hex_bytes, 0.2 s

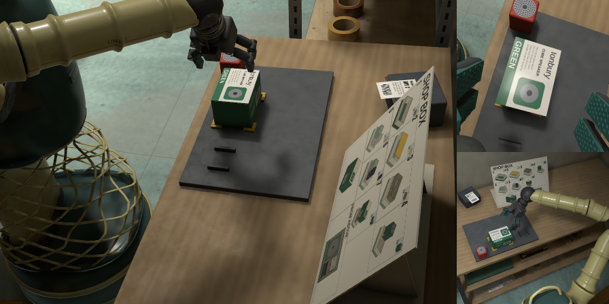R -75 720 1003, 12 87 47, 97 -1 -24, 102. Camera 928, -7 71 70, 100 10 0

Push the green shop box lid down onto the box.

done
